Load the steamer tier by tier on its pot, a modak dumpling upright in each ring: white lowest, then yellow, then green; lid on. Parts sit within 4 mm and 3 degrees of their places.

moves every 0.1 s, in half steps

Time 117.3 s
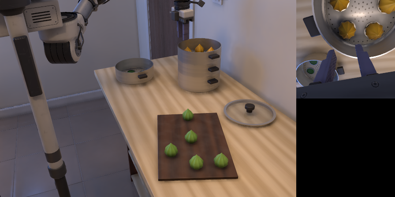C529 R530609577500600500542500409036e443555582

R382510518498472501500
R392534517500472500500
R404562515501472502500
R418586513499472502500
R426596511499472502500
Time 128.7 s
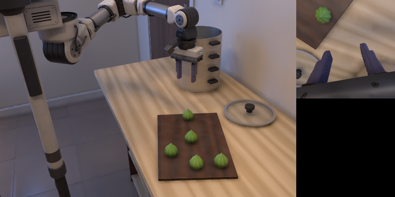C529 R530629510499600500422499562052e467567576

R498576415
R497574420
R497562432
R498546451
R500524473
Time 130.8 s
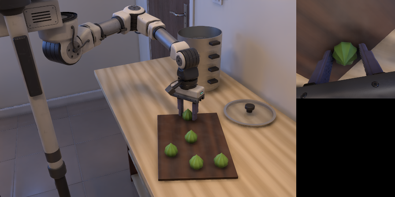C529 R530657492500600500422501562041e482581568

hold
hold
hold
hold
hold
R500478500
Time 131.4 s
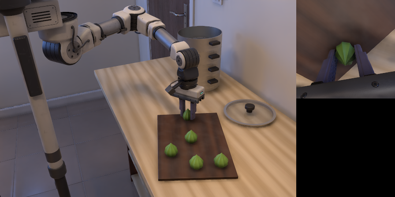C529 R530657492500600500422501562032e482581568

R499452504
R504422522500502500500
R505408540501504502500
R511404559500506500500
R512410569
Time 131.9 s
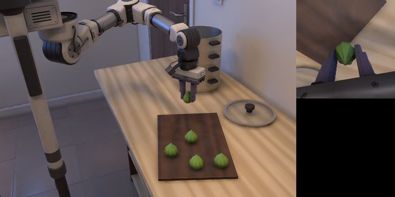C529 R531639499500600500423500564032e476571571

R512412576500504500500
R512412576501504502500
R513412573500504500500
R513414573500504500500
R512414576502504499500
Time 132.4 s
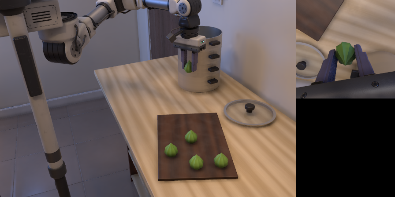C529 R534617518500600499426501567032e465562577

R512414576502506499500
R514414575
R514416577500504500500
R514428585501504502500
R515444596500504500500
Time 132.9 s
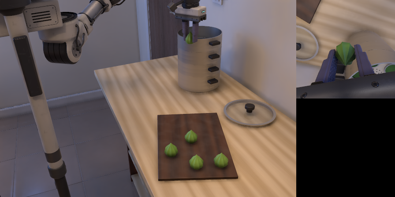C529 R537596538500600499428500570032e458556578

R516470604502504499500
R516492606502504499500
R513514588502504499500
R510524562
R505520530
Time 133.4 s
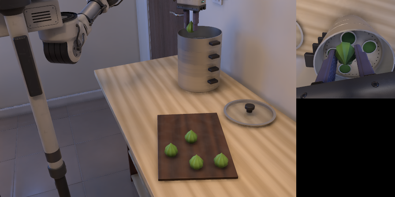C529 R540595560500600500431500572032e455558580

hold
hold
hold
hold
R502528499
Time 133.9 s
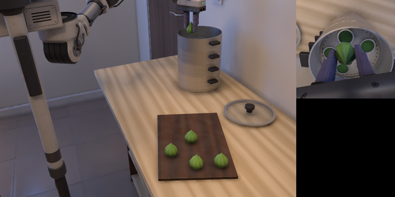C529 R541596561500600500431500572032e455558580

R504556499
R502576501
R502570501
R500556500
R499538498
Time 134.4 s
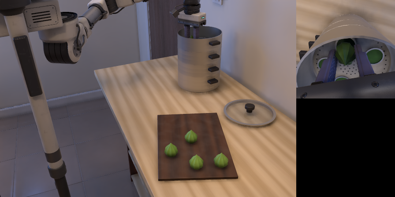C529 R541611561500600500431500572032e454566582

R498522501
R500510500500500500520
R500504500
hold
hold
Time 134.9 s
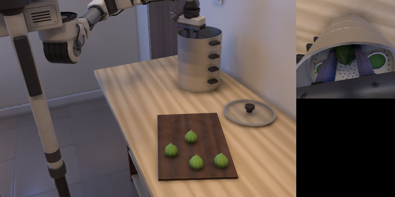C529 R541614561500600500431500572037e454567582

hold
hold
hold
hold
R500474500
R500446500
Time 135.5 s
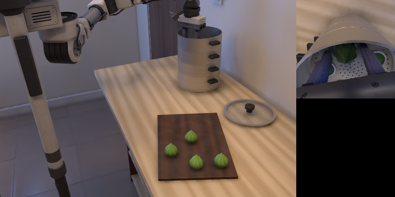C529 R541611561501600500431500572052e454567582

R500416494
R499408482500498500500
R494428450498496501500
R490460417499492502500
R487494391501490502500
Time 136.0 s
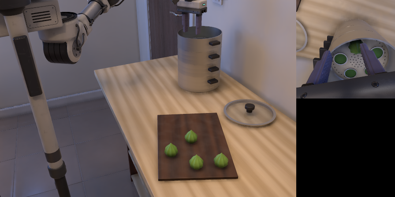C529 R540595550500600500428500569052e456557579

R487514383500490500500
R485536386500490500500
R486552389498488501500
R488562393498488501500
R488564395498490501500
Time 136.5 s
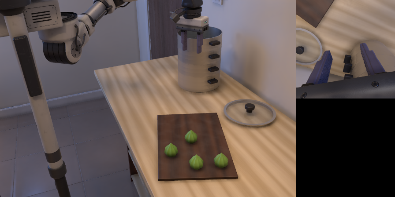C529 R536606522500600500422500562052e463557576

R488564395500490500500
R488564393500490500500
R488564393498488501500
R486564396498488501500
R486564396498490501500
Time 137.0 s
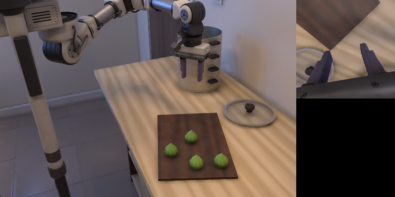C529 R533622495500600500416500554052e477561568

R488564395500490500500
R488564395500490500500
R488564395500490500500
R486564396498490499500
R487562400498490499500
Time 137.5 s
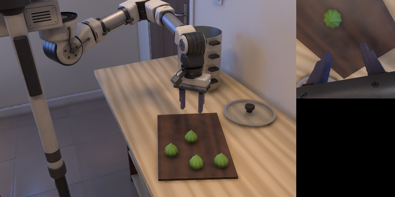C529 R530638469500600500412500547052e494566553

R490552415500490500500
R494540437500492500500
R496522466
hold
hold
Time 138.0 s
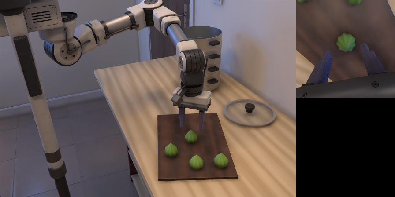C529 R529645458500600500409500542052e502570543

hold
hold
R498520501
R498542501
R498554499
R500548500
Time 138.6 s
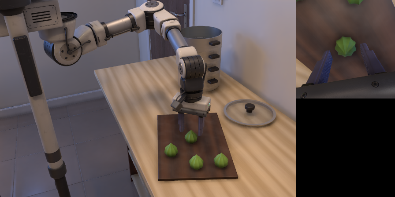C529 R528650458500600500410500543052e503573542

R500536500
R500524500
R500512500
hold
hold
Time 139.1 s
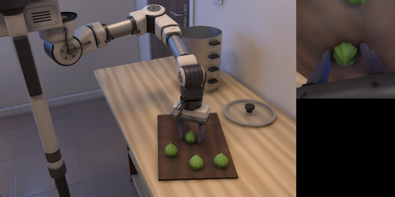C529 R528657458500600500410500543052e503576542

R500500500500500500478
hold
hold
hold
hold
hold
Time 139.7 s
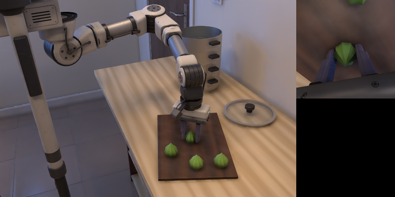C529 R528657458500600500410500543034e503576542

hold
hold
hold
R501476502
R500452506
R506426527500498500500
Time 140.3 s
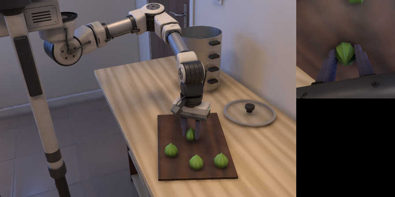C529 R528655458500600500410500543032e502574543

R511418553500496500500
R517420578500494500500
R516428591500494500500
R518432597500494500500
R520432596500494500500
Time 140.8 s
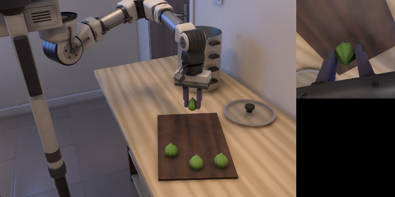C529 R531636475500600500408501539032e490564557

R520434596500494500500
R520434596501494502500
R520434596502494501500
R520434596502494499500
R520434596500494500500
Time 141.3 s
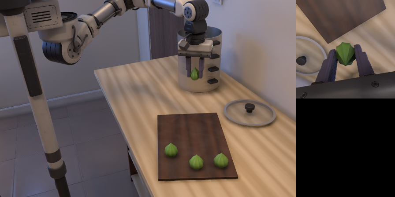C529 R537617501500600500406500534032e476557568

R518432597500494500500
R518434597500494500500
R520434596502494499500
R520434596502494499500
R520436596500494500500
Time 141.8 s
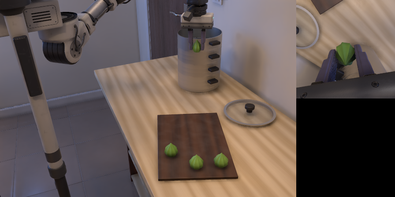C529 R541602523500600500404500529032e465553573

R520448603500494500500
R521462608502494499500
R523480614502494499500
R523494616502494499500
R523502616500494500500
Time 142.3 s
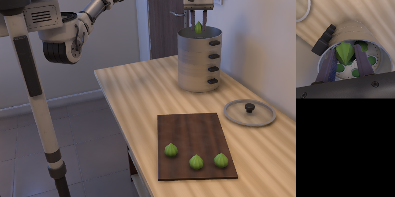C529 R547592553500600499403500524032e461553575

R522502617502494499500
R522500617502494499500
R522504612502494499500
R519514588500494500500
R514524561
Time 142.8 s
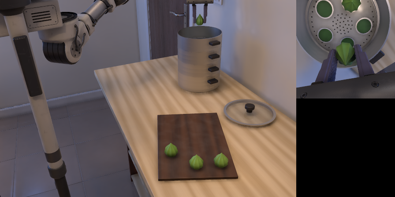C529 R552593580500600499402500519032e465556574

R506520529502498499500
hold
R501500502
hold
hold
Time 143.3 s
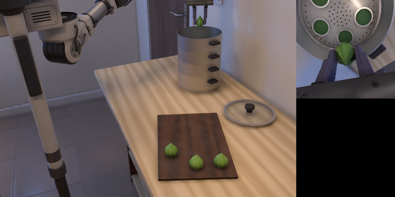C529 R553596584500600500402500518032e465557575

R502528499
R502556499
R500576500
R500572500
R500556500
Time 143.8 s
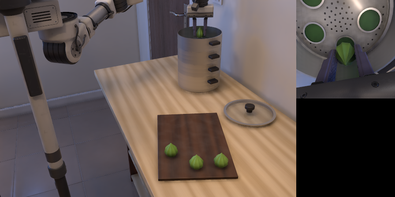C529 R553608584500600500402500518032e464563577

R500538500
R500520500
R500512500500500500520
hold
R500502500
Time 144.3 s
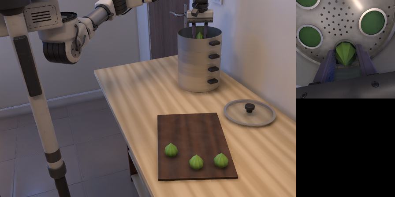C529 R553614584500600500402500518044e464566578

hold
hold
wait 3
R500476500
R500450500
R499418496
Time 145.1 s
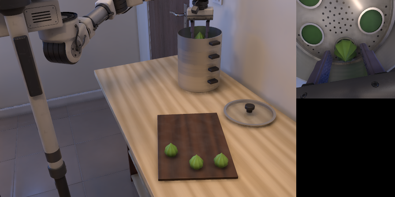C529 R553609584500600500402500518052e464564577

R496408485
R488426458500496500500
R479458427500494500500
R472484404500494500500
R468494391498494501500
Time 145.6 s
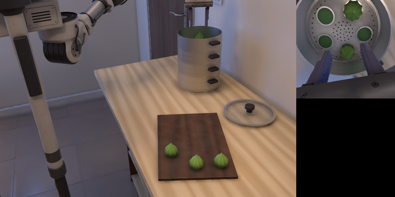C529 R550595572501600500401501515052e461555576

R466500385498494501500
R466502383498494501500
R466504385498494501500
R466508385498492501500
R468522389498492501500e506486492
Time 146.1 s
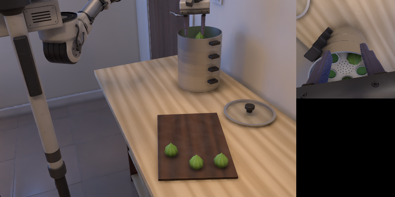C529 R542595546501600500401501510052e458552576

R468536391499494502500
R469546394499494502500
R469552394498494501500e529522494
R470554396498494501500e538538495
R470554398498494501500e545534489
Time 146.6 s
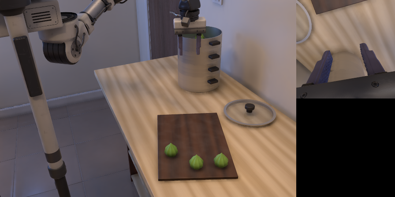C529 R533606516500600500400500503052e464554574

R470552398500494500500e546516480
R468552397500492500500
R470552396500492500500
R470554398498494501500
R470554398498494501500
